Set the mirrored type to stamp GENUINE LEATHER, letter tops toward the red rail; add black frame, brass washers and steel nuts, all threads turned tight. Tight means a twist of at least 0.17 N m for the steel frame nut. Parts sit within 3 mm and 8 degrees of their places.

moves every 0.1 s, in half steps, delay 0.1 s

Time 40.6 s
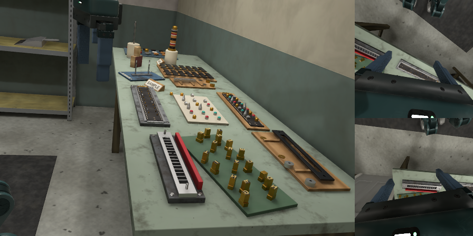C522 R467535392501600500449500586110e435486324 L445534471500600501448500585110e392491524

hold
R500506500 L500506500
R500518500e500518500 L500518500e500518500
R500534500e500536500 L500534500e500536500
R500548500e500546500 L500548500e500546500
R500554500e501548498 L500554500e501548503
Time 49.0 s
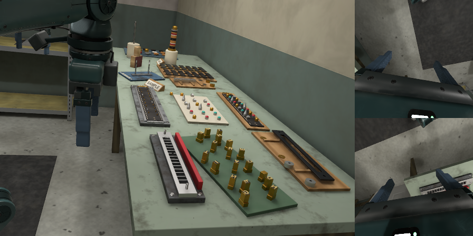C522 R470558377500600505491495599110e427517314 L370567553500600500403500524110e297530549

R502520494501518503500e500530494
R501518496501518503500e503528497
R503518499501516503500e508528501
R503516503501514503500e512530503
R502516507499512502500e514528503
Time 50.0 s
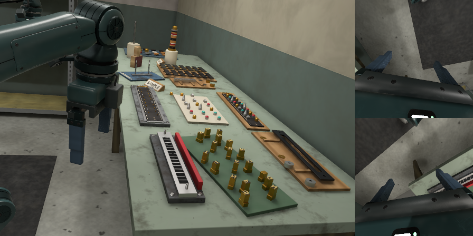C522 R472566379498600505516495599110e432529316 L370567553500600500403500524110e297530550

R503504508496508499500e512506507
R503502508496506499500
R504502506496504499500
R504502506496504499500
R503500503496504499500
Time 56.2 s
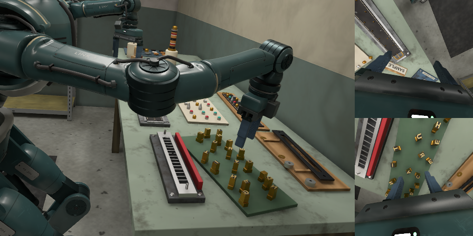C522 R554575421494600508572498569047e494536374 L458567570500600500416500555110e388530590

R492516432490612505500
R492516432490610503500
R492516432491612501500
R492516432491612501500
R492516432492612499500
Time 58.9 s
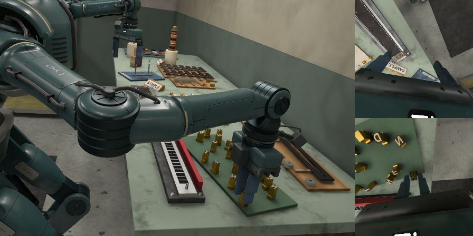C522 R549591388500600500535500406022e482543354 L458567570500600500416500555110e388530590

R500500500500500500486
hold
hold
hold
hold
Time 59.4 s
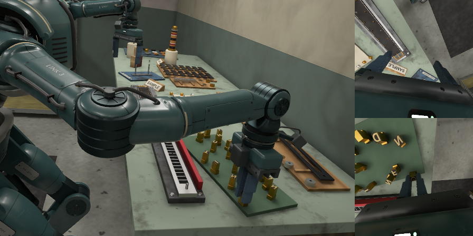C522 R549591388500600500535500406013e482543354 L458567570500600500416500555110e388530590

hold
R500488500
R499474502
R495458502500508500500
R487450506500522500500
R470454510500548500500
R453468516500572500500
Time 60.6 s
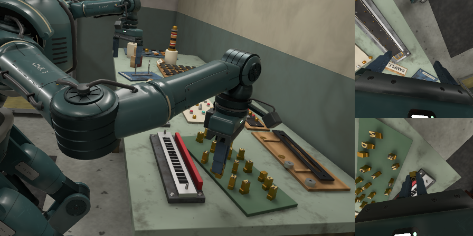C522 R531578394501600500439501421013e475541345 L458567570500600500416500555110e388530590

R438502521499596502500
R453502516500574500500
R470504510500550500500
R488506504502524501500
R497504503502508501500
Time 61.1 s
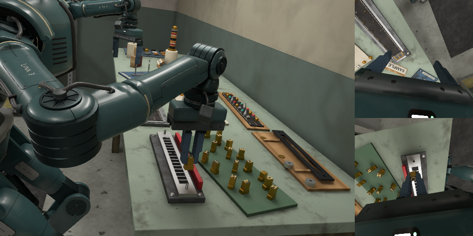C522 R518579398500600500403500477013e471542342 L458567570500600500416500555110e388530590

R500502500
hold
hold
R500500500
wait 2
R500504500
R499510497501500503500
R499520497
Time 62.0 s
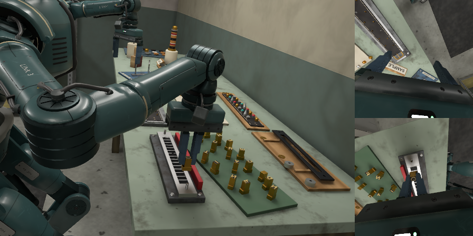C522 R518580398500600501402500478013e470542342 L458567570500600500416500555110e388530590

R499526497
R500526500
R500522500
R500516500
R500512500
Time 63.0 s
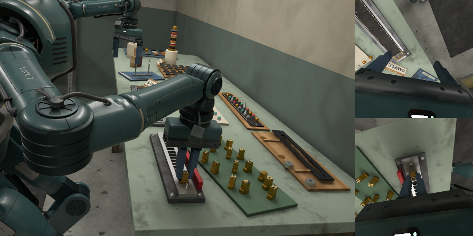C522 R518588398499600501402499479013e469544341 L458567570500600500416500555110e388530590

hold
hold
R500502500
R500506500500500500510
R500506500500500500509
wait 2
R500498500
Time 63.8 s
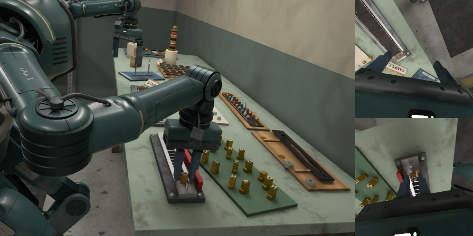C522 R518589398499600501402499479022e469545341 L458567570500600500416500555110e388530590

R500492500
R502482501500498500500
R506472507500490500500
R512468513500476500500
R524472527501452498500
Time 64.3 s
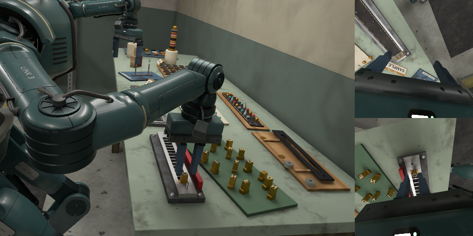C522 R519584399499600501405499470022e471544343 L458567570500600500416500555110e388530590

R537482536501428498500
R546492548501410498500
R550500552500398500500
R553502555501394498500
R553502555501392498500
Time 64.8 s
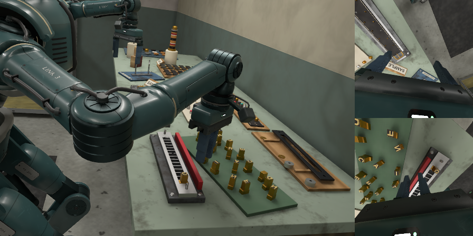C522 R531582412499600501457500409022e484544356 L458567570500600500416500555110e388530590

R555502556501392498500
R553502555501392498500
R553502555501392496500
R553502555501392496500
R555502556501390498500
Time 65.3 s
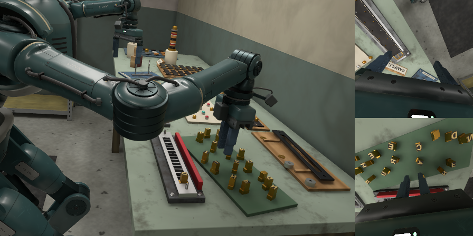C522 R546582427499600501553501415022e494542374 L458567570500600500416500555110e388530590

R553502555499394497500
R549502549499404497500
R541504542500416500500
R529504531500440500500
R518506520501462498500
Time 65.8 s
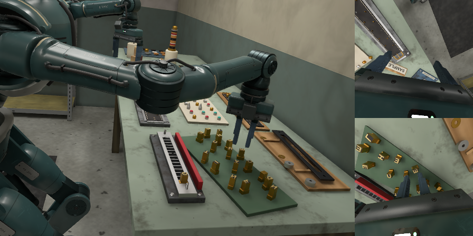C522 R557583439499600500598501480022e499538394 L458567570500600500416500555110e388530590

R510504508501482498500
R504504501
hold
hold
hold
hold
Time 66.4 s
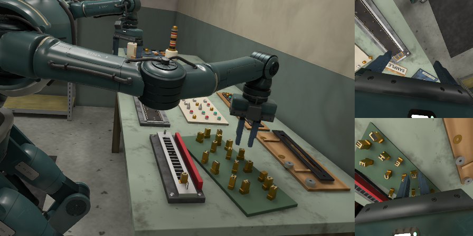C522 R559584440500600500599500488022e499538395 L458567570500600500416500555110e388530590

hold
R498502499
R498504499
R499510497
R499518497
R500526500
R500528500
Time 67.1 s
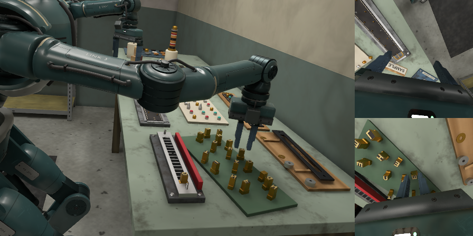C522 R558587440500600500599500488022e499540394 L458567570500600500416500555110e388530590

R500522500
R500514500
R500506500
hold
R500500500500500500486
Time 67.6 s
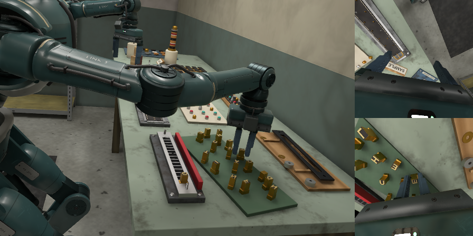C522 R558591440500600500599500488022e499541394 L458567570500600500416500555110e388530590

hold
hold
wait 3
R500488500
R498476499
R492460493
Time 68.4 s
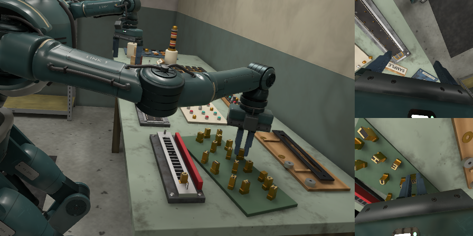C522 R558589440500600500599500488013e499540394 L458567570500600500416500555110e388530590

R483452483500496500500
R463456464500490500500
R440468444499486502500
R420486425501482503500
R407496414501478503500
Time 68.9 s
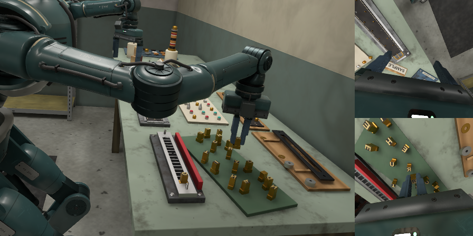C522 R548579431501600500600499496013e494539375 L458567570500600500416500555110e388530590

R403500408499478502500
R402500410499478502500
R408502417501478503500
R420502425501480503500
R443504448499486502500
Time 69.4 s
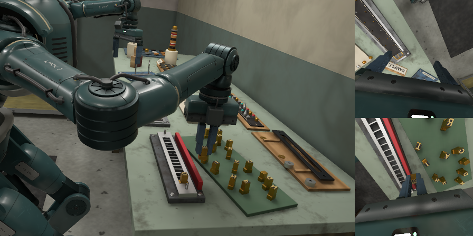C522 R524579407501600500599499516013e477539347 L458567570500600500416500555110e388530590

R463506468499492502500
R482506485
R496504494
hold
hold
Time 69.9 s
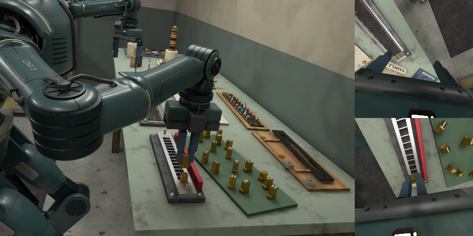C522 R517580401500600500598500521013e472539342 L458567570500600500416500555110e388530590

hold
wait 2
R500506500
R497512501
R498518499
R500522500498500499500
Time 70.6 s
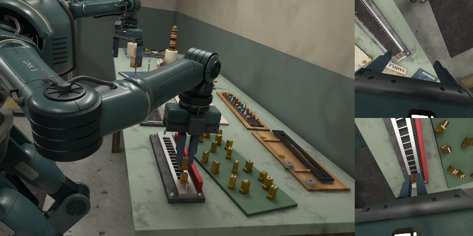C522 R517583401500600500598500521013e472540342 L458567570500600500416500555110e388530590

R500522500
R499520502
R500516500
R501512498
R501508498
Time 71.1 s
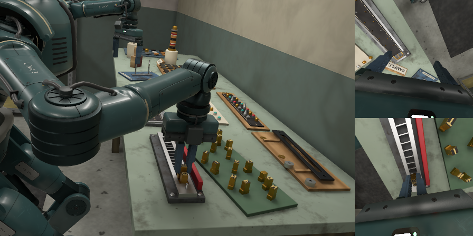C522 R517588401501600499598500521013e471541342 L458567570500600500416500555110e388530590

R500508500
hold
hold
hold
R499502502
R499506502500500500510
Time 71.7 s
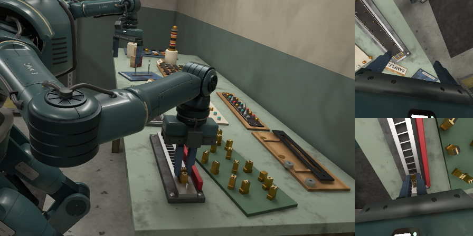C522 R517589401501600499598500521013e471542342 L458567570500600500416500555110e388530590

R499506502502498501509
R500502500
R501500498500500500500
R501498498
R500492500
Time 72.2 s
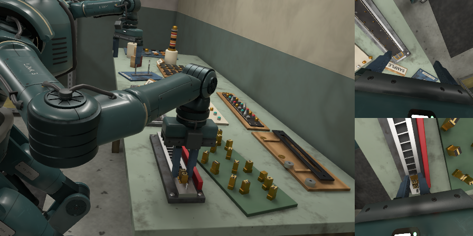C522 R517590401500600499598500521022e471542342 L458567570500600500416500555110e388530590

R502484501
R511476500500496500500
R525470497500492500500
R551472496500484500500
R579478495500476500500
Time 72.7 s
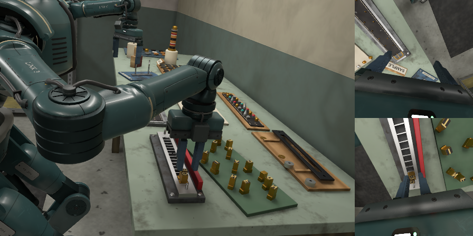C522 R523583401500600500596500527022e474541345 L458567570500600500416500555110e388530590

R602490491500468500500e546492546
R614500489500464500500e551490557
R623504488500460500500
R622506490501460498500
R609506491499466497500
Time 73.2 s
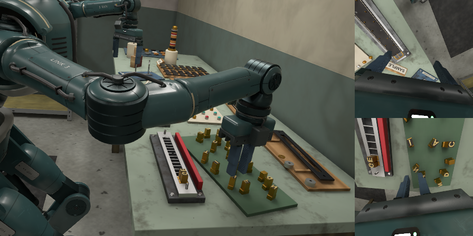C522 R553582398499600501582500557022e488538361 L458567570500600500416500555110e388530590

R590504490499472497500
R563504493499480497500
R538506496499488497500
R519506497499494497500
R507504498
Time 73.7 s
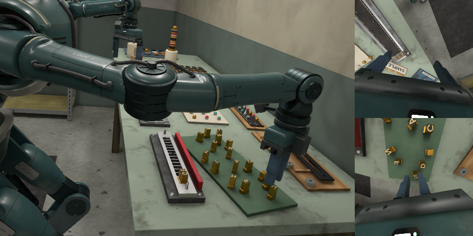C522 R567584397500600500572500570022e495536376 L458567570500600500416500555110e388530590

hold
R500502500
hold
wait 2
R500502500
R499504502
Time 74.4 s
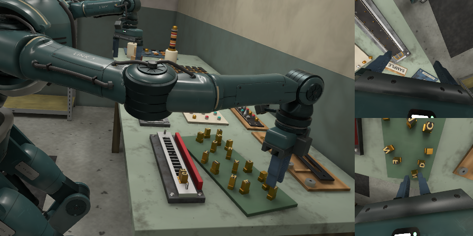C522 R567584397500600500571500570022e495536376 L458567570500600500416500555110e388530590

R499510502
R501518503
R502524501
R500524500
R500520500
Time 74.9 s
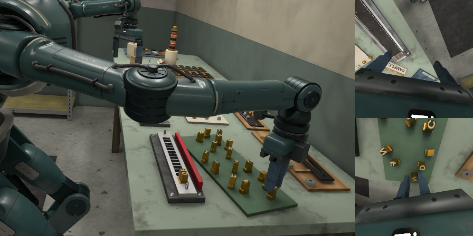C522 R567589397500600500571500570022e495538377 L458567570500600500416500555110e388530590

R500514500
hold
R500502500
R500500500500500500486
hold
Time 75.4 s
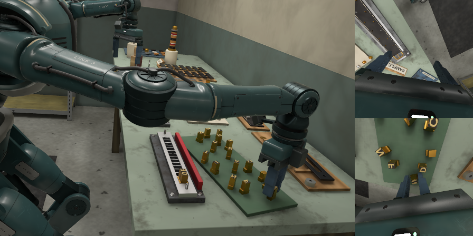C522 R567591397500600500571500570022e495539377 L458567570500600500416500555110e388530590

hold
hold
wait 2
R500490500
R498478499
R491462501500502500500
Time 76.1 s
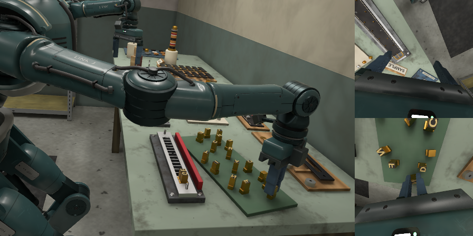C522 R567589397500600500571500570013e495538376 L458567570500600500416500555110e388530590

R480454503500506500500
R454456508500516500500
R427468512499524502500
R402484515501530503500
R386494517502536501500
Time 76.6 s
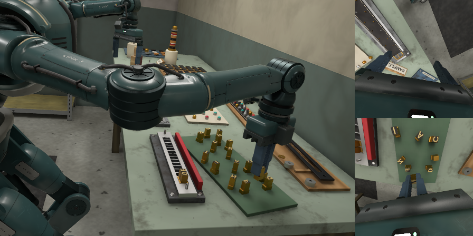C522 R552579400501600500582500557013e488537362 L458567570500600500416500555110e388530590

R379500517502538501500
R374502519501540503500
R386502517501536503500
R399504516501532503500
R427504510501522503500
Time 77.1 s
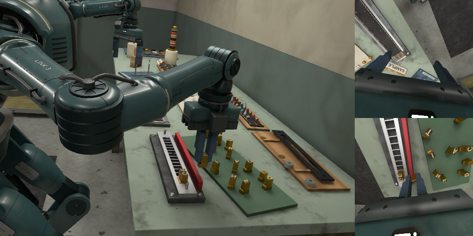C522 R522580404501600500596499528013e476539346 L458567570500600500416500555110e388530590

R455506506501514503500
R479506505
R493504502499502502500
R500502500
hold
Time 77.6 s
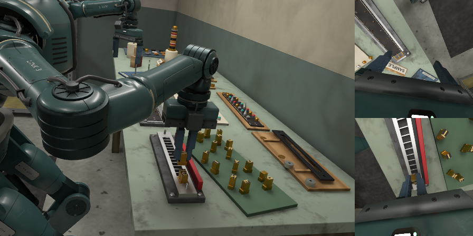C522 R516581405500600500598500521013e474540344 L458567570500600500416500555110e388530590

hold
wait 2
R501506503
R501510503
R500518500
R500522500499500497500
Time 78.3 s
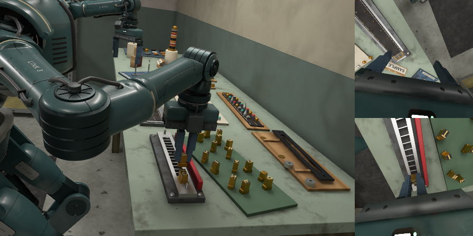C522 R517583405500600500598500521013e474540344 L458567570500600500416500555110e388530590

R499520502
R499518502500500500500
R498516499
R499512497
R501508498
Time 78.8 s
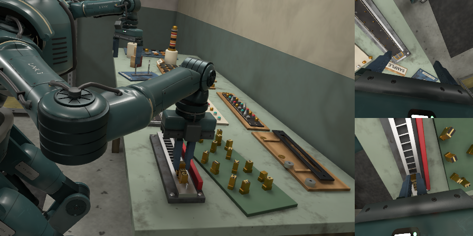C522 R516588405500600500598500521013e473542344 L458567570500600500416500555110e388530590

R500508500
hold
hold
hold
R500502500
R500506500500500500510
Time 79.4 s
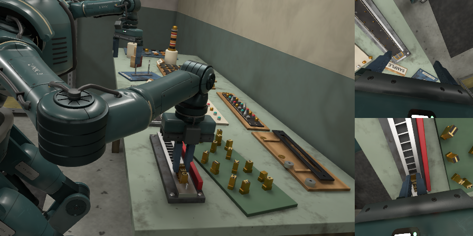C522 R516589405500600499598500521013e473542344 L458567570500600500416500555110e388530590

R500506500500500500509
hold
hold
R500498500
R500490500
R501482503
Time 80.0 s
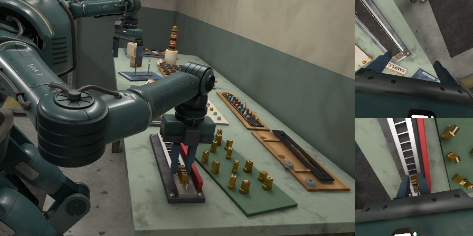C522 R516589405500600499598500521022e473542344 L458567570500600500416500555110e388530590

R509472514500492500500
R520466531500480500500
R534474561500464500500
R548486586500448500500
R560498605500436500500
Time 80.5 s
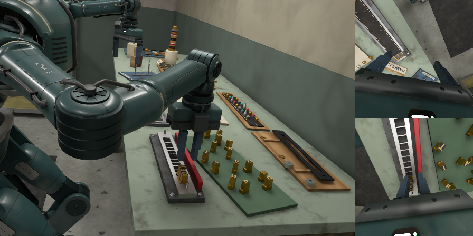C522 R522583415500600500592500540022e483542355 L458567570500600500416500555110e388530590

R564502611500432500500
R562504606500434500500
R555506595500440500500
R541506570501456498500
R527506545503472499500
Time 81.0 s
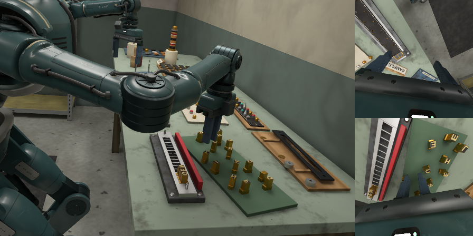C522 R537583442499600499555501584022e496541382 L458567570500600500416500555110e388530590

R512506520503488499500
R504506506501496498500
hold
hold
hold
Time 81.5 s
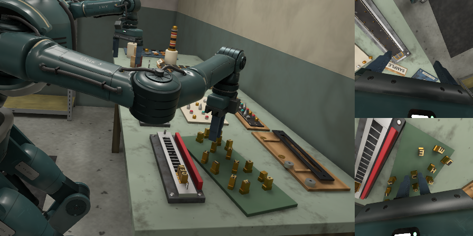C522 R539584446500600500547500588022e497541384 L458567570500600500416500555110e388530590

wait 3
R500504500
R500510500
R501518498500502500500
R501522498
R500524500
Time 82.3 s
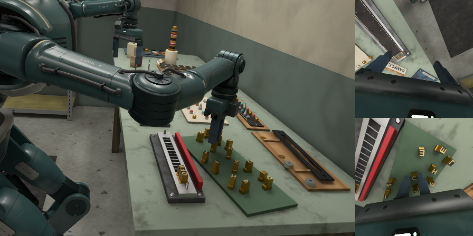C522 R540588445500600500548500588022e497543384 L458567570500600500416500555110e388530590

R500518500
R500512500
R500506500
hold
hold
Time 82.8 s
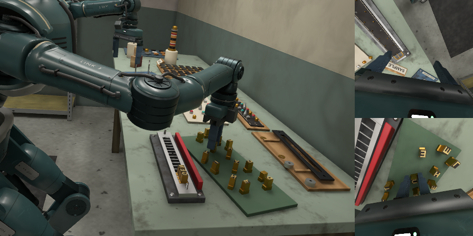C522 R540591445500600500548500588022e496544384 L458567570500600500416500555110e388530590

R500500500500500500486
hold
hold
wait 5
R500488500
R498476499
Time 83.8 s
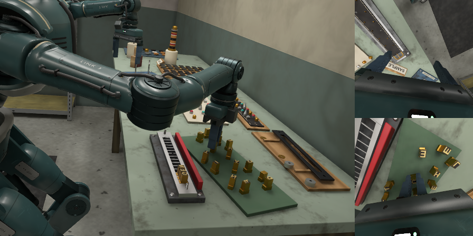C522 R540590445500600500548500588013e497544384 L458567570500600500416500555110e388530590

R493460491500506500500
R485452477500516500500
R470456452500532500500
R453470428499548502500
R439486405499562502500
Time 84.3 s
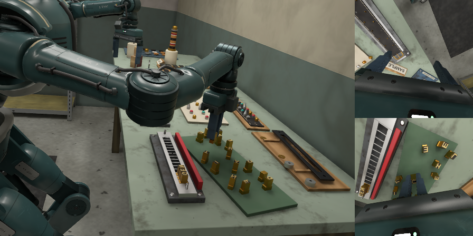C522 R535580438501600500562500578013e494540373 L458567570500600500416500555110e388530590

R430498393500570500500
R430502395499570502500
R439502409499562502500
R455504433499546502500
R470506456499530502500
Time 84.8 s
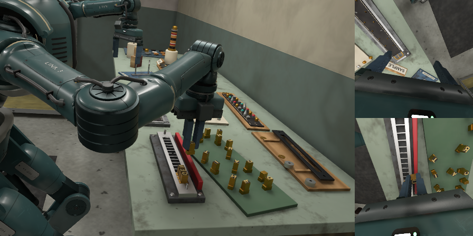C522 R518580412501600500595499530013e478541348 L458567570500600500416500555110e388530590

R487506480499514502500
R496506494
hold
hold
hold
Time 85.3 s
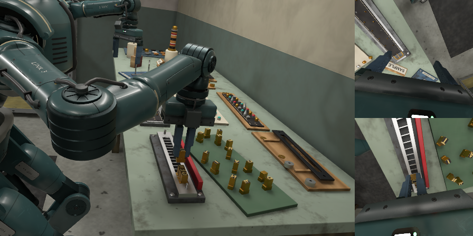C522 R515581408500600499598500521013e476541346 L458567570500600500416500555110e388530590

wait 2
R502504501
R501510503
R499516502
R500522500499500497500e497498497
R500522500
R500518500
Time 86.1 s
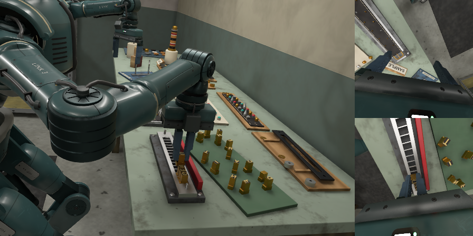C522 R516585409501600499598499521013e476541346 L458567570500600500416500555110e388530590

R500514500
R501512498
R500510500
R500508500
hold
